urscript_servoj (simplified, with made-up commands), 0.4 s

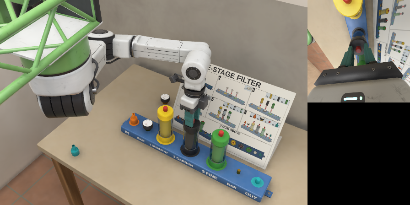R joints -30 74 94 111 -74 -92 16, 677 -182 198, 0 0 -100, 99 -13 0, 32. Torso joints 505. Base. Camera -73 -448 1002, 65 36 -68, 46 -89 -3
servoj([-0.5285, 1.2892, 1.6404, 1.9449, -1.2836, -1.6111, 0.2778])
rq_move(169)
set_torso([0.505])
set_base([0.000, 0.000, 0.0000])

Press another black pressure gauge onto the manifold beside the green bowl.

servoj([-0.5293, 1.3326, 1.6121, 1.9586, -1.3346, -1.6248, 0.2708])
set_torso([0.503])
set_base([0.000, 0.000, 0.0001])
